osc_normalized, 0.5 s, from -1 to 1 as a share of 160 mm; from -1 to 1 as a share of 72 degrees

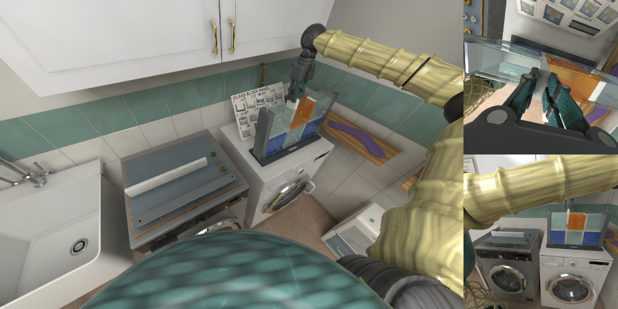R 787 -412 1217, 1 0 -100, 37 -93 0, 19. Base. Head -8 48. Camera 128 -12 1589, 66 -9 -75, -14 -99 0

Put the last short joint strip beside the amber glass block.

[0.001, 0.001, -0.164, 0.000, 0.000, 0.000, 0.47, 0.000, 0.000, 0.000, 0.000, 0.000]
